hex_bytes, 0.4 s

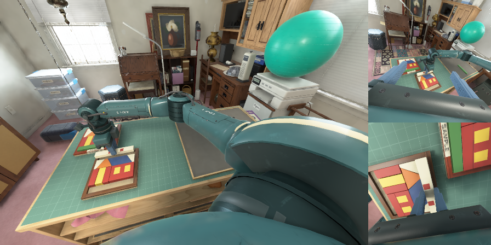R -311 436 349, -1 100 0, -24 0 97, 22. L -438 109 103, 33 33 88, 94 -8 -33, 110. Base. Head -43 39. Camera 1356, 0 63 78, 100 0 0

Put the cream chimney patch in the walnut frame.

7F67ED88D800800800E31800800800800800800000800800800800800
